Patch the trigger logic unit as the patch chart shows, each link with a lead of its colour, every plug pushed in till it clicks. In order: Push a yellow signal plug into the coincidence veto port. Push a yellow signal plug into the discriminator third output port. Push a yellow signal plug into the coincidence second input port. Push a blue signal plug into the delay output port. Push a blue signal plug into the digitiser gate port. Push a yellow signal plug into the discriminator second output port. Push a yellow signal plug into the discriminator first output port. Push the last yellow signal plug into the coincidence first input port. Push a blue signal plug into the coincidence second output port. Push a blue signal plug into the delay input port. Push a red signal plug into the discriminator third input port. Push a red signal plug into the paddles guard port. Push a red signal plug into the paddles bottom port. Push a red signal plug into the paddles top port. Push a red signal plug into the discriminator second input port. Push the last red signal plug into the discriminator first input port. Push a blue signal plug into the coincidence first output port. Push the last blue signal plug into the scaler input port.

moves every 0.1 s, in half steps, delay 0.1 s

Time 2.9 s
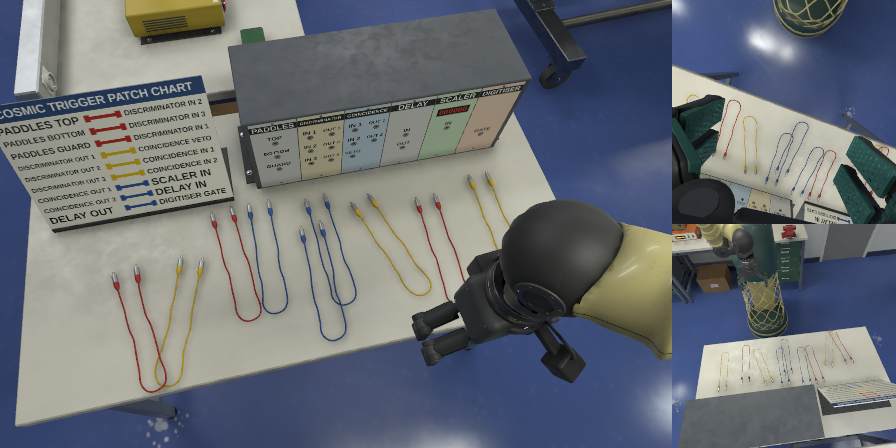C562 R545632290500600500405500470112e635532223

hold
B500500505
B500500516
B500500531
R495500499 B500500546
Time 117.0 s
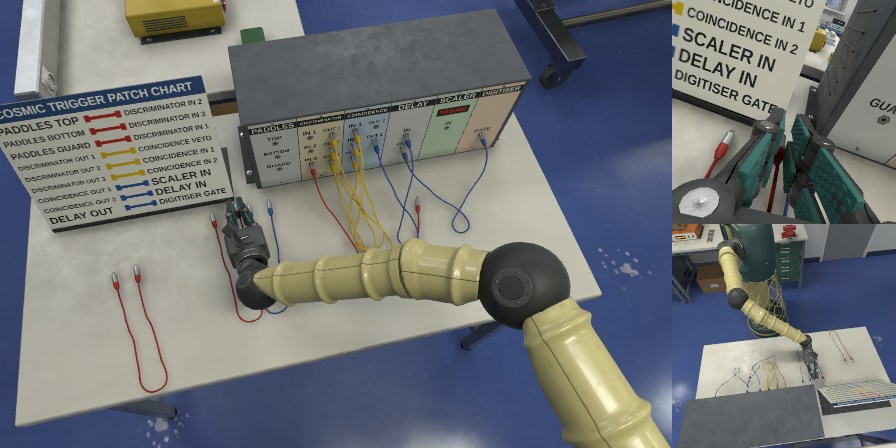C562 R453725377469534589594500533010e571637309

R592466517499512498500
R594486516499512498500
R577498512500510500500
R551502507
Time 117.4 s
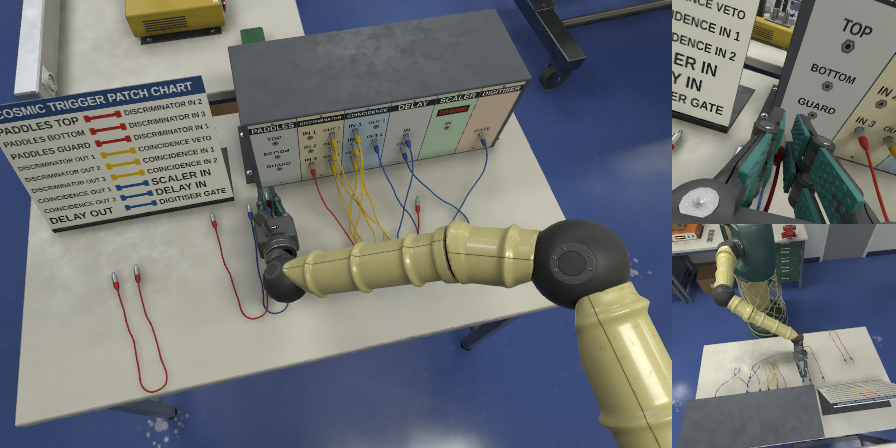C562 R472719380476534591597500525010e585631313

R525502504
R510500501
hold
hold
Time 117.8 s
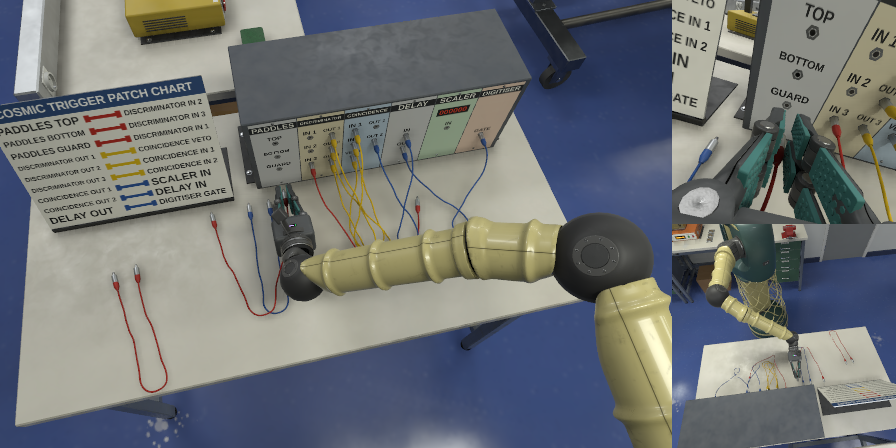C562 R477719381478534591597500524010e588631314

hold
hold
R496500498
R493500497
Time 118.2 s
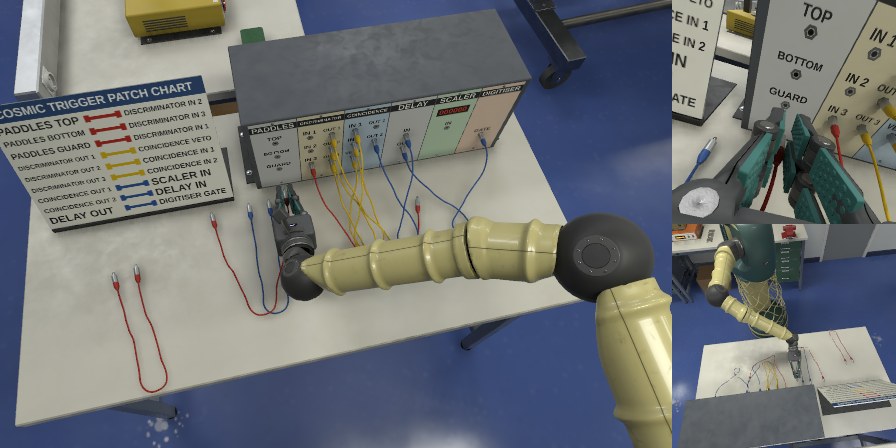C562 R477719381478534591597500524010e588631314

hold
hold
hold
R494498522
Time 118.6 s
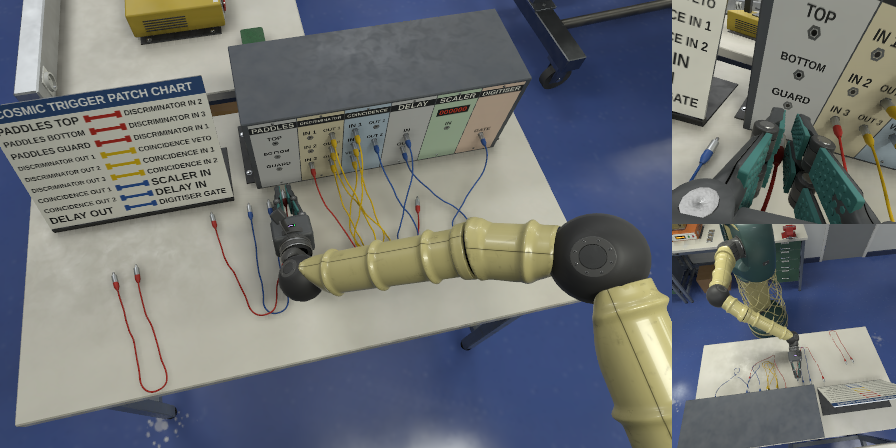C562 R476719381478534591597500524010e587631313

R490498546
R487500552
R488500547
R491498536
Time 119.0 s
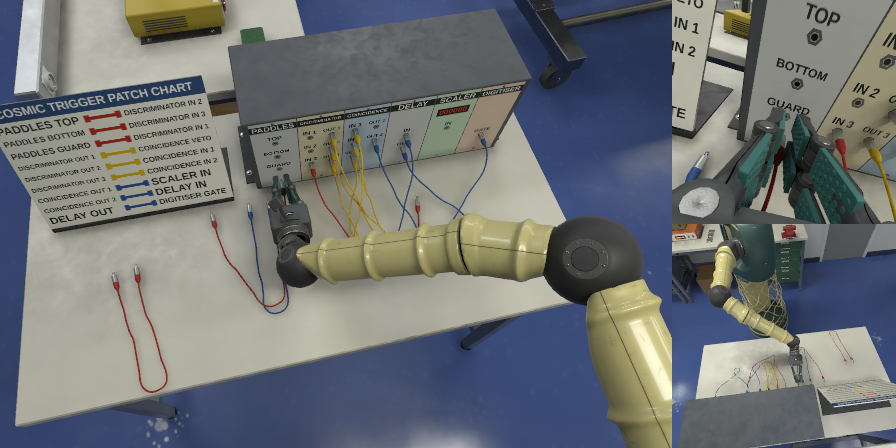C562 R474719390478535591597500524010e585634313

R492498526
R493498520
R495498519
R496498516
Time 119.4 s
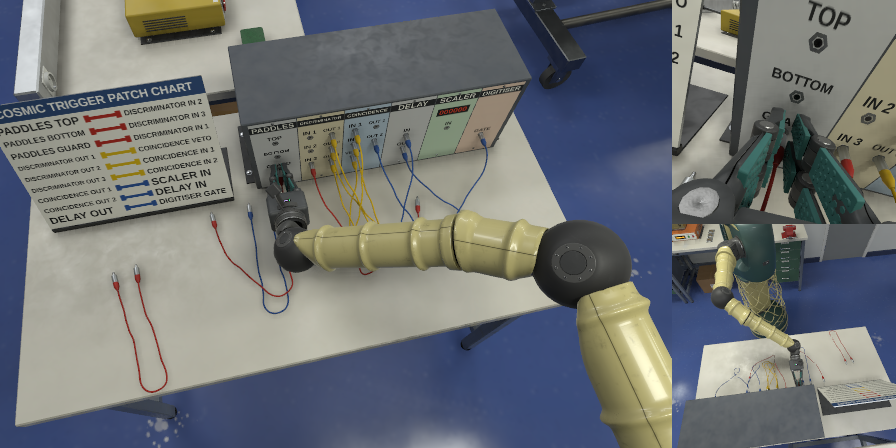C562 R473719396478535591597500524011e583635313

R496498516503500501500
R496500512
hold
R498500501
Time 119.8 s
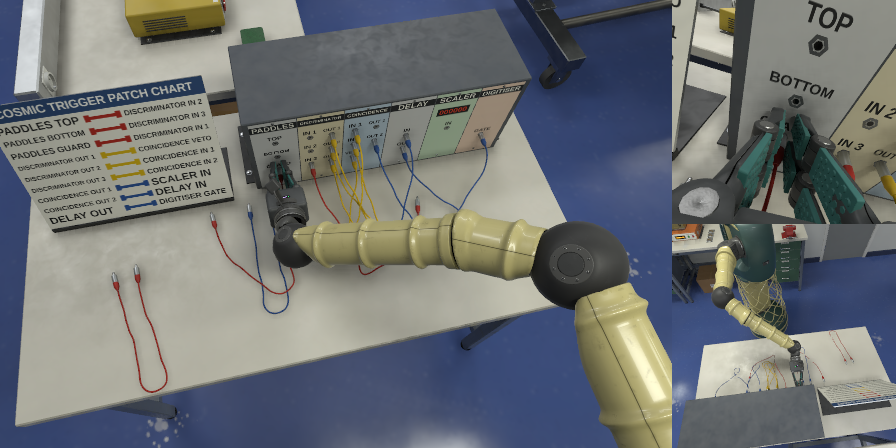C562 R473719397478535591597499523010e583635313

R500500496
R499500494
R499500494
hold
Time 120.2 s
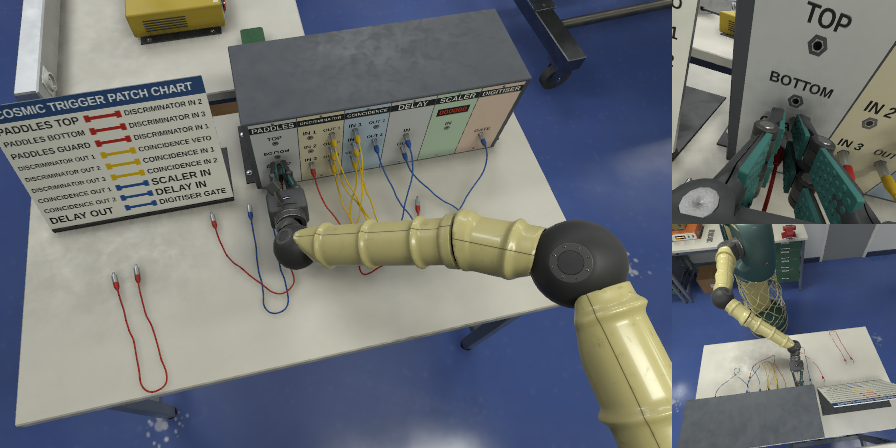C562 R473719397478534592597500523010e583635313

hold
R499500494498500501515
hold
hold
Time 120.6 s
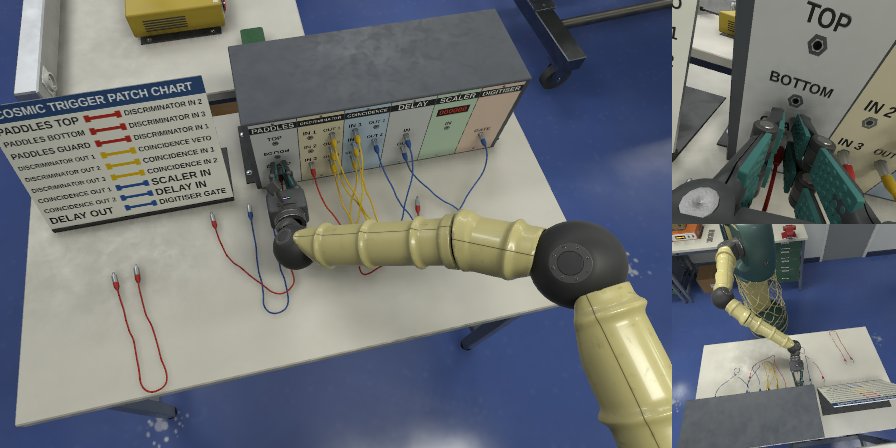C562 R473719396478534591597500523025e583635313

hold
R502492496
R507480491
R514466477
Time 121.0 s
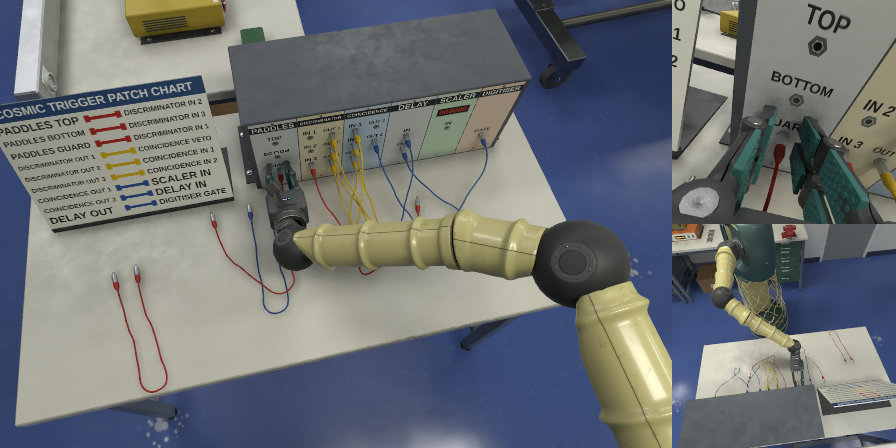C562 R474717395478534591597500523026e584634313

R527456459
R542452445502502499474
R562454440e562446503
R575458439500502500500
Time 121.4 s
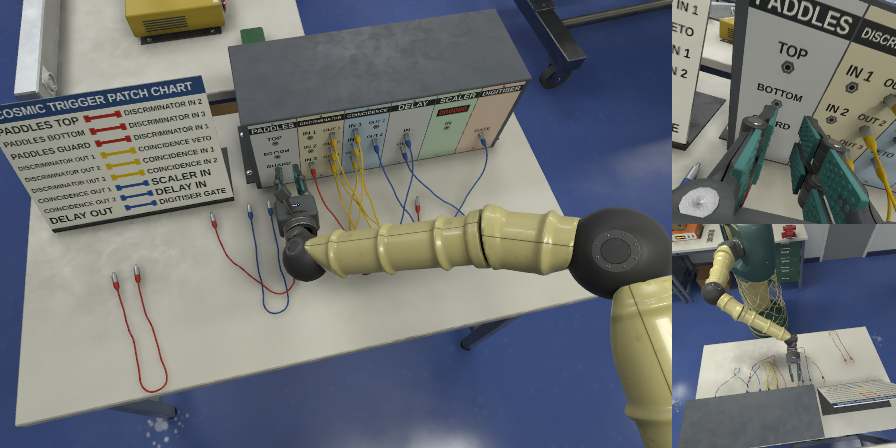C562 R483708384478534592597500523009e595624314

R584458441
R585462443500504500500
R588470445
R592484452499504498500
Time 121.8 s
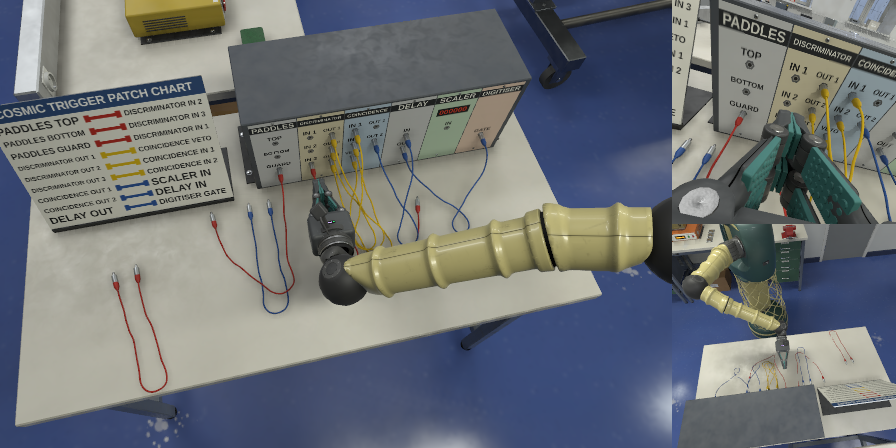C562 R499701373479534592598500522000e610617314

R599496459
R602508472500504500500
R607516488
R605518508500504500500
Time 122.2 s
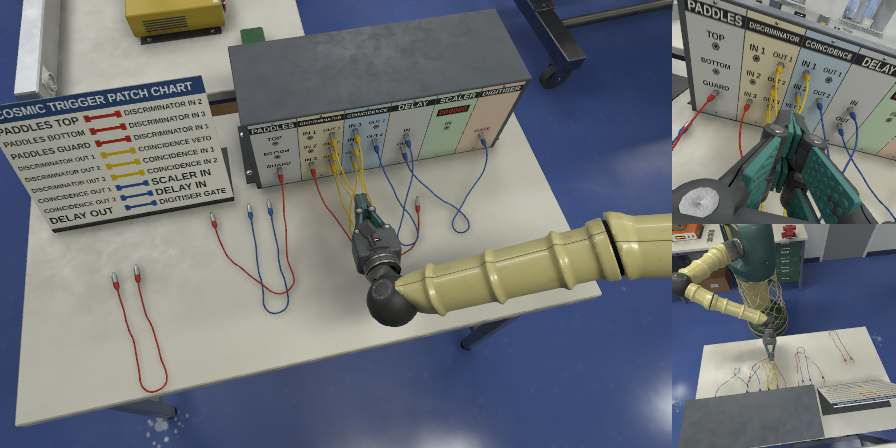C562 R523701366481534592598500520000e636617313

R602518527
R597520545
R589520559501504497500
R576530562
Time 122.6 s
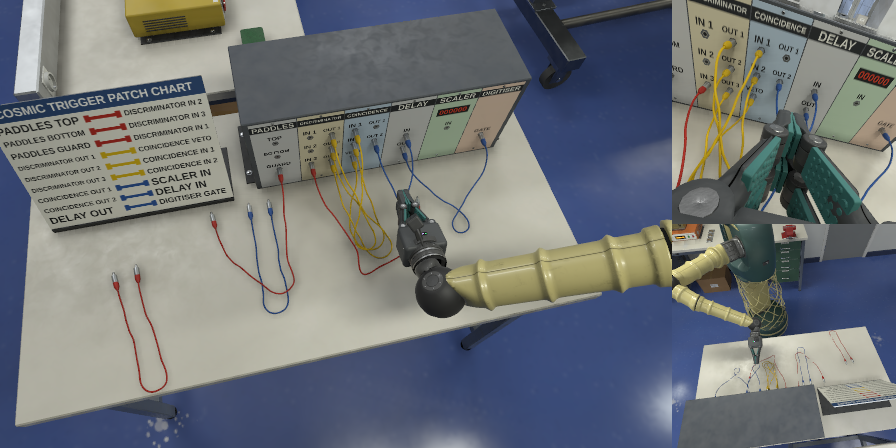C562 R544705375483534592598500518000e656622310

R561550555500502500500
R545574541500502500500
R527592526500504500500e476534514
R513592513e464530517
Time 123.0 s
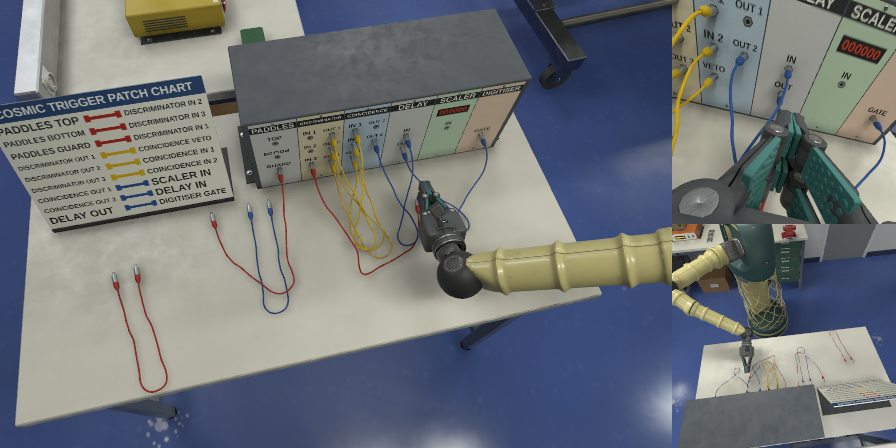C562 R555720384485534593599500516000e658629311

R506572506e469528514
R504544500500500500536e484516507
R502516499
R496502498
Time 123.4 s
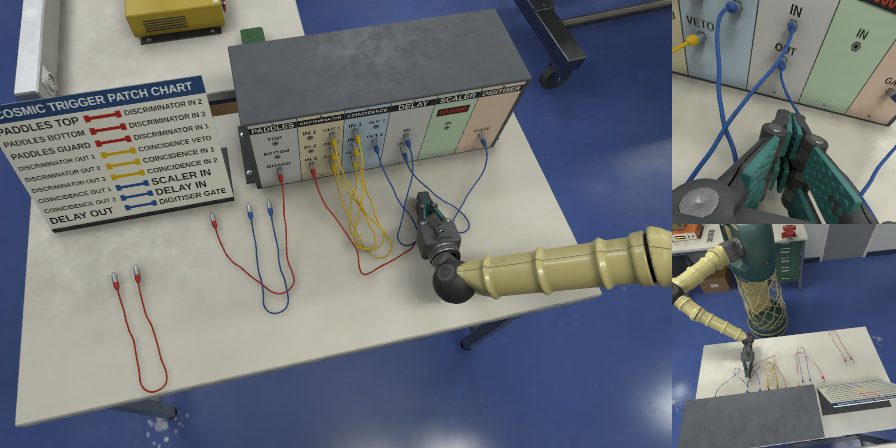C562 R556731386486534593599500515019e654633313

hold
hold
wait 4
R502498499
hold
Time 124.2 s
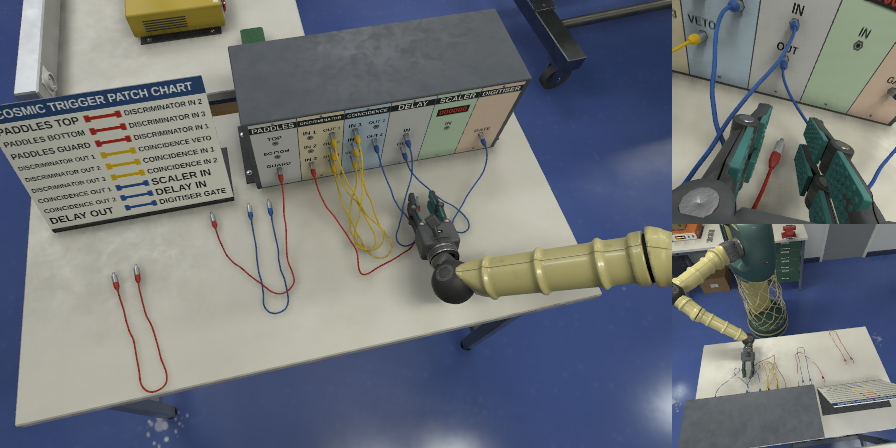C562 R555731385486534593599500515036e654633313

R502498499
hold
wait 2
R498504504500498500491
R495510508500496500500
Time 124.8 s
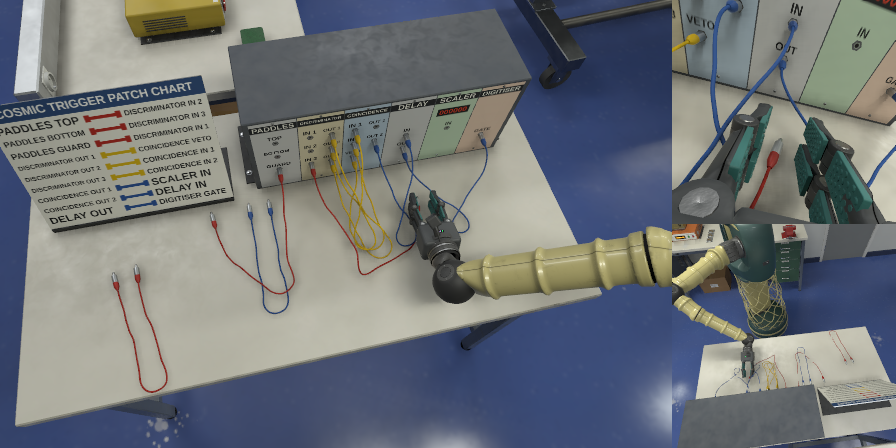C562 R556731386486535593599500515036e654633313

R495516508
R495520508500498500500
R498518504
R499512498
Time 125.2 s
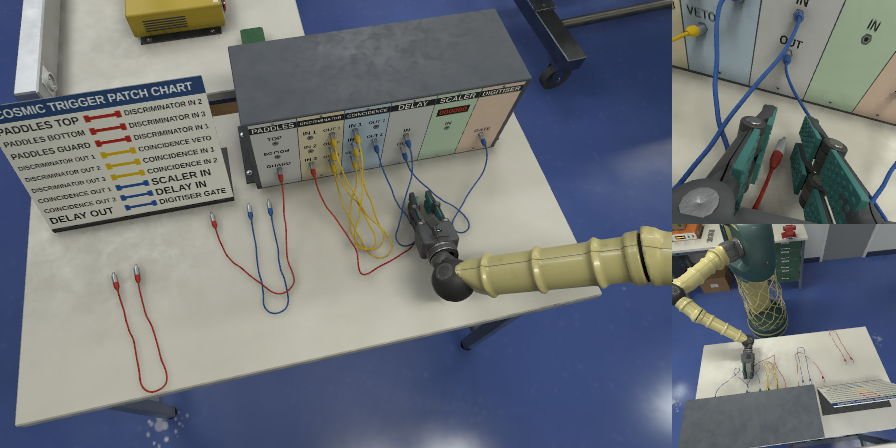C562 R555735388484535592598500517027e652635314

R499504498
hold
hold
R499500498500498500490
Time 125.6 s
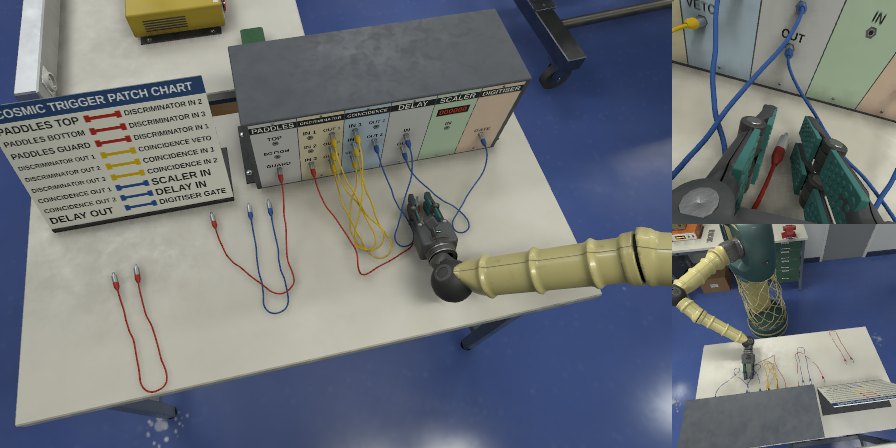C562 R555736387484534592598500517027e651635314

R499500498500498500490
R499500498500500500490
R497500499500500500483
hold
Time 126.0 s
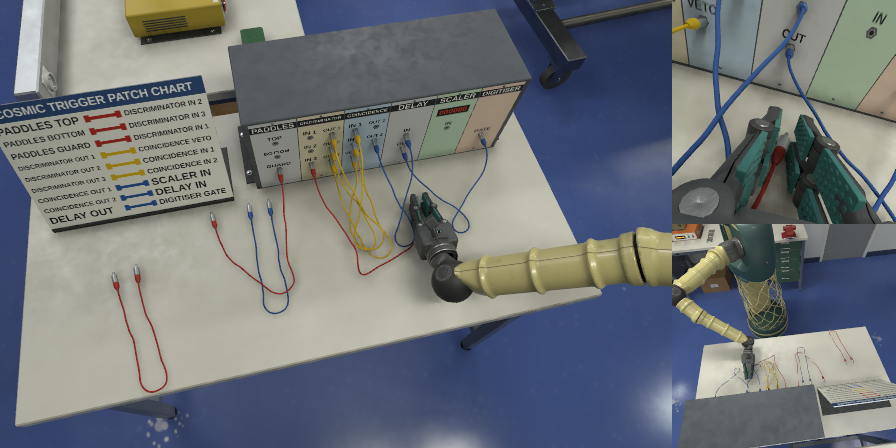C562 R555736387483534592598500518011e652636314

R500500500
R500490500
R500472500
R499446498
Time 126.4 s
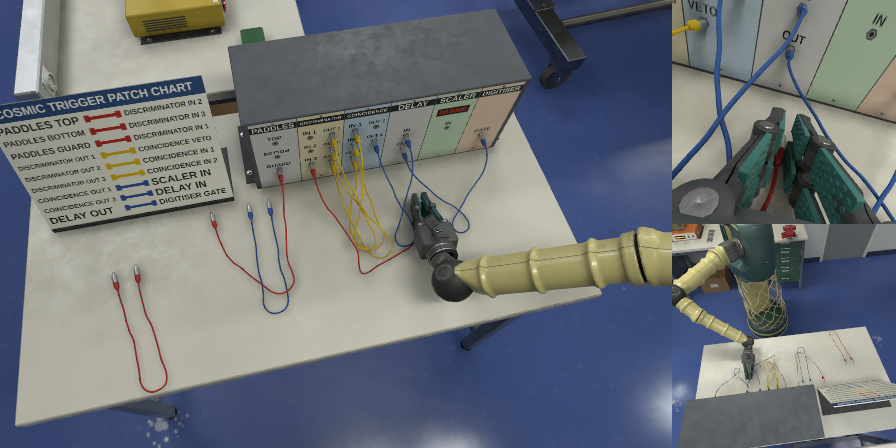C562 R555734388483534592598500518010e653635313

R500424496
R497408495
R489402493
R473406481
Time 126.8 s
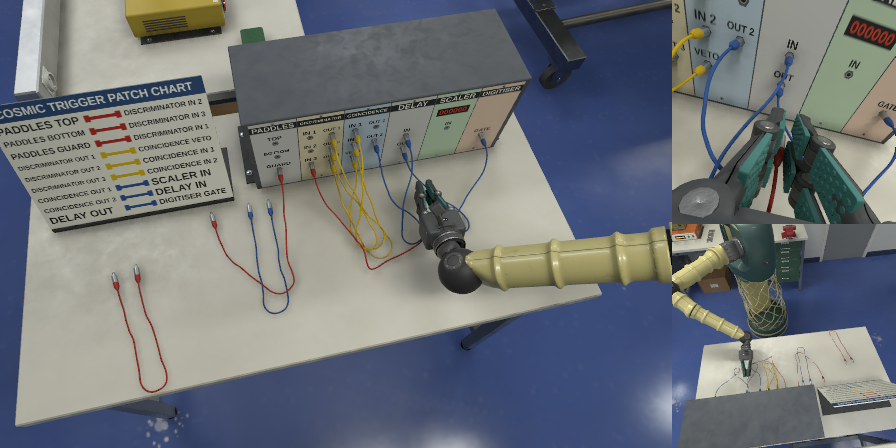C562 R554715387483534592598500518010e660628310

R454420467502498499500
R437440456
R420462448
R405476447500498500500
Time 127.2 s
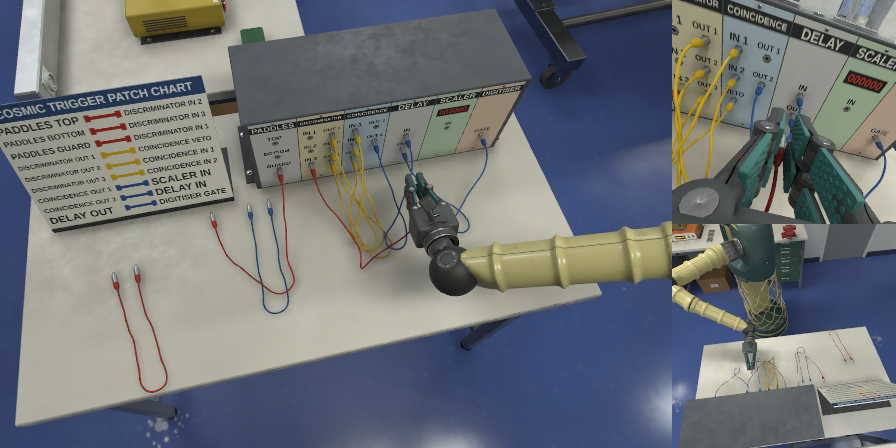C562 R541702378482534592598500519010e654620310

R399482455e404468515
R396482466500498500500e398470512
R391484477500498500500
R390488491500496500500
